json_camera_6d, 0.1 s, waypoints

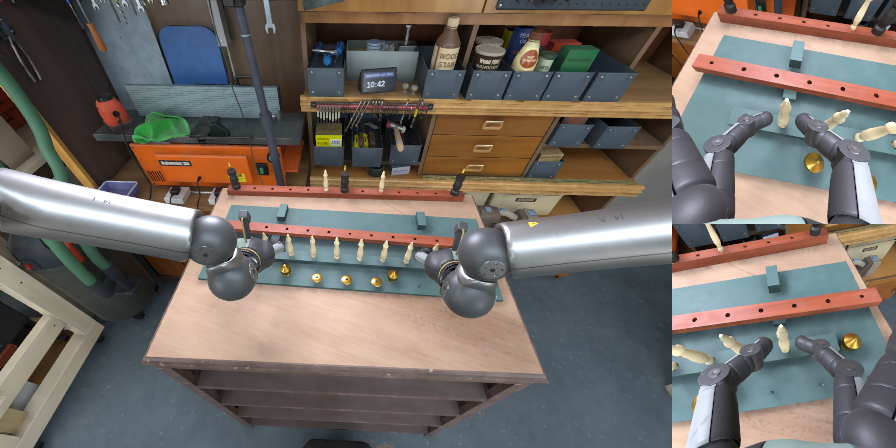R 239 70 681, 14 -16 98, 98 13 -12, 23, tips 0 -21 145, 23 103 129, 0 19 146, -23 103 129. L -178 48 706, -3 -17 99, 100 -3 3, 23, tips 0 21 145, 23 -103 129, 0 -19 146, -23 -102 129. Base. Head 3 48. Camera 648, 0 -67 -74
{"right": {"position": [0.239, 0.070, 0.681], "rotation": [0.110, -0.978, -0.175, 0.984, 0.132, -0.118], "gripper": 0.023, "thumb": [0.000, -0.021, 0.145], "index": [0.023, 0.103, 0.129], "middle": [0.000, 0.019, 0.146], "ring": [-0.023, 0.103, 0.129]}, "left": {"position": [-0.178, 0.048, 0.706], "rotation": [-0.026, -0.985, -0.170, 0.999, -0.031, 0.028], "gripper": 0.023, "thumb": [0.000, 0.021, 0.145], "index": [0.023, -0.103, 0.129], "middle": [0.000, -0.019, 0.146], "ring": [-0.023, -0.102, 0.129]}, "base": [0.000, 0.000, 0.000], "head": [0.050, 0.832]}

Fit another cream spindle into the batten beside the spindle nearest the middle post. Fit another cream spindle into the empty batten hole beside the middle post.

{"right": {"position": [0.238, 0.071, 0.687], "rotation": [0.109, -0.979, -0.174, 0.985, 0.130, -0.117], "gripper": 0.023, "thumb": [0.000, -0.021, 0.145], "index": [0.023, 0.102, 0.129], "middle": [0.000, 0.019, 0.146], "ring": [-0.023, 0.103, 0.129]}, "left": {"position": [-0.178, 0.048, 0.713], "rotation": [-0.026, -0.985, -0.170, 0.999, -0.031, 0.027], "gripper": 0.023, "thumb": [0.000, 0.022, 0.145], "index": [0.023, -0.103, 0.128], "middle": [0.000, -0.020, 0.146], "ring": [-0.023, -0.102, 0.129]}, "base": [0.001, 0.000, 0.000], "head": [0.050, 0.832]}
